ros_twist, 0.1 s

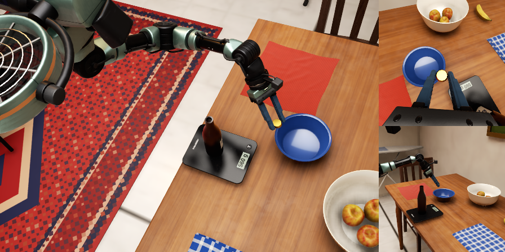R 570 151 913, 50 -26 -83, -46 -89 1, 31. Camera 735 -452 1957, -34 40 -85, 89 44 -14

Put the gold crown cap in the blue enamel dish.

twist: {linear: {x: 0.163, y: 0.089, z: -0.135}, angular: {x: -0.03, y: -0.07, z: 0.37}}
gripper: {position: 0.027}
